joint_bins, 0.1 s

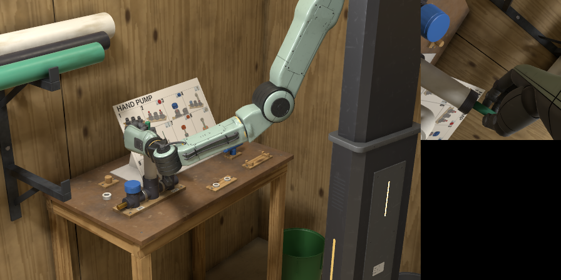R joints -73 18 55 -93 -83 19, 465 378 1027, 69 -72 -1, 72 69 4, 9, tips 17 42 148, 31 70 149, 6 71 150, -13 51 67. Torso joints 835. Base. Camera -1163 1301 1801, 75 -53 -40, -58 -81 0

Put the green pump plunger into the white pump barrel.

128 129 125 128 128 130 0 128 128 128 128 128 128 128 128 128 128 128 128 128 128 128 128
